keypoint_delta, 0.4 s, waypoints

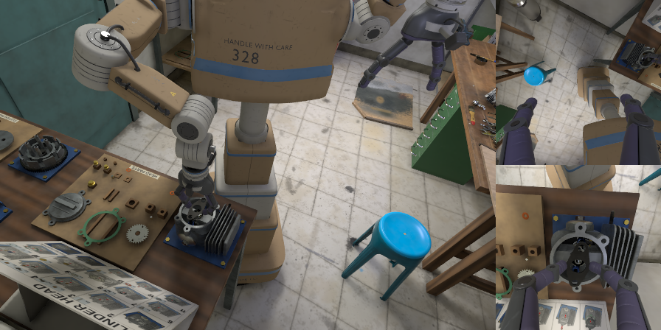R -66 687 451, 0 100 -1, 93 0 -36, 33, tips 0 -25 145, 0 24 146. L 341 305 528, 0 100 0, -100 0 -9, 126, tips 0 75 146, 0 -74 147. Base. Camera 790, 8 74 67, 99 -10 0

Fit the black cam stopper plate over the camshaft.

R500510498514500498486501508t500510497i500485496 L500500500500500500500500500
